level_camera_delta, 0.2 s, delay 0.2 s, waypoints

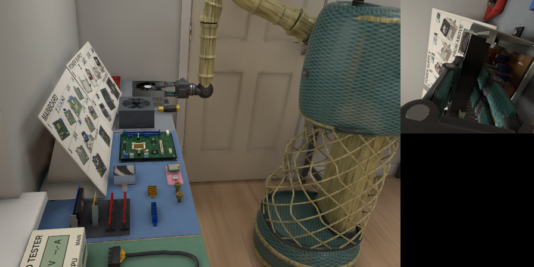R -162 568 1575, -99 -1 -17, -1 100 0, 24. Base. Camera 638, 3 45 89, 100 -7 0

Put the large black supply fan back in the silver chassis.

R500502500500500498512 B500500500
